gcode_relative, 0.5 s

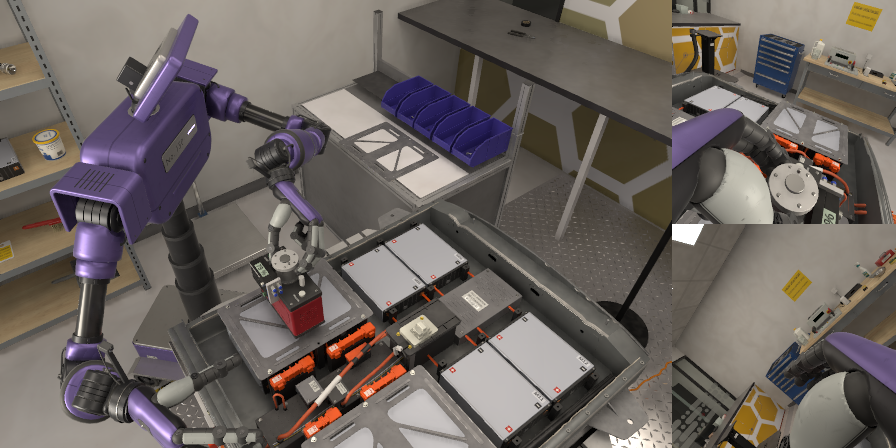R 643 -836 454, 85 53 -5, 53 -84 7, 168, tips 26 -19 216, 37 182 218, 7 183 219, -22 184 213, -49 181 180. L 602 -359 363, -18 -72 -67, -98 16 8, 57, tips 19 -43 217, 41 -127 219, 11 -125 220, -18 -74 98, -39 -73 89. Camera 979 -1303 1451, -17 71 -68, 98 19 -4

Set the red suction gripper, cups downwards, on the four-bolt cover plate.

T2 G91 G1 X-0.2 Y0.2 Z-10.5 A-0.2 B0.1 C-0.1 S41.7
